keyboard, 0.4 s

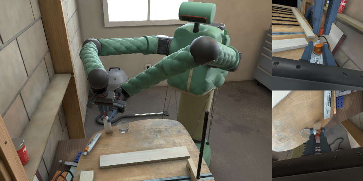R -153 599 789, 2 98 19, -99 -1 16, 13. L -150 645 802, -38 18 -91, -92 0 38, 27. Camera 771, 0 52 86, 100 1 0

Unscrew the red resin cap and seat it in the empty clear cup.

R> a43 r25 w29 k4 x13 L> a8 r2 s18 i9 l4 x2
